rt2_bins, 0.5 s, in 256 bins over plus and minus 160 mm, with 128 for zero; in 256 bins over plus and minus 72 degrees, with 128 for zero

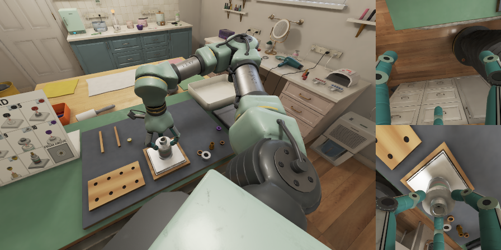R 358 -262 131, 0 0 -100, -1 -100 0, 51, tips 0 -33 146, 29 16 146, -29 18 146. L 367 355 261, 0 0 -100, 0 -100 0, 142, tips 0 82 147, 71 -41 147, -71 -41 147. Base. Head -51 45. Camera 77 -63 551, 44 -55 -71, -77 -63 0

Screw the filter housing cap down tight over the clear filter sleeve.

0 128 128 128 128 128 26 189 128 128 128 127 130 128 128 128 128 128 128 128 128 128 128 0 128 128 128 128 128 128 128 128 128 128 128 128 128 128
